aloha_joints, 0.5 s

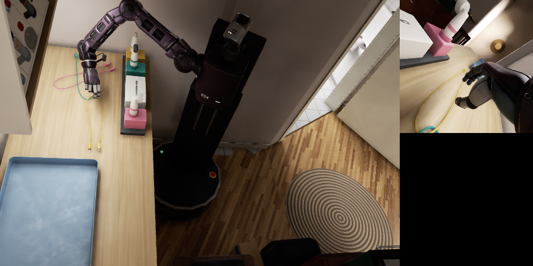R joints 25 115 -83 90 16 57 44, 256 -494 93, 26 13 -96, 68 68 28, 38, tips 13 14 104, 20 64 105, 5 65 105, -9 34 55, -18 33 50. Torso joints 670. Base. Camera 1210 55 1290, -64 -3 -77, -33 91 24
[0.435, 2.002, -1.441, 1.567, 0.284, 0.990, 0.763, 0.47, 0.013, 0.014, 0.104, 0.020, 0.064, 0.105, 0.005, 0.065, 0.105, -0.009, 0.034, 0.055, -0.018, 0.033, 0.050, 0.670, 0.000, 0.000, 0.000]

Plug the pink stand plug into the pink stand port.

[0.330, 2.111, -1.645, 1.495, 0.095, 1.180, 0.599, 0.47, 0.013, 0.014, 0.105, 0.020, 0.065, 0.105, 0.005, 0.065, 0.105, -0.009, 0.034, 0.055, -0.017, 0.033, 0.051, 0.670, 0.000, 0.000, 0.000]
